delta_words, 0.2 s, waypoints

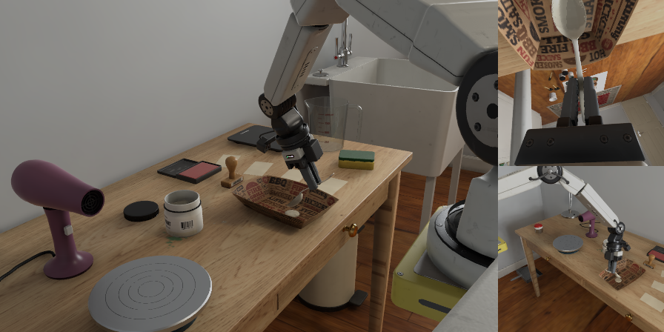R 121 402 877, 39 92 -1, 54 -23 81, 7. Camera 501, -1 38 92, 100 3 0

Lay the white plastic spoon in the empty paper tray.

R left 6 down 10 away 6 tipaway 6 tipleft 6 close 3
